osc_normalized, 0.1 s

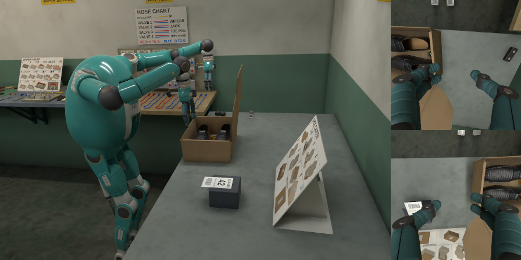R 504 -268 265, 4 8 -100, -2 100 8, 52, tips 0 -35 145, 12 34 146, -12 34 147. L 495 284 263, 5 -9 -100, 0 100 -9, 53, tips 0 36 146, 12 -35 147, -12 -34 147. Base. Camera 846 -1531 735, -23 90 -37, 97 22 -6

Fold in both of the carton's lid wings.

[0.130, -0.005, 0.085, 0.081, -0.082, 0.073, 0.17, 0.000, 0.000, 0.000, 0.000, 0.000, 0.000, 0.000, 0.000, 0.000, 0.122, 0.035, 0.090, -0.087, -0.097, -0.069, 0.16, 0.000, 0.000, 0.000, 0.000, 0.000, 0.000, 0.000, 0.000, 0.000, 0.000, 0.000, 0.000]
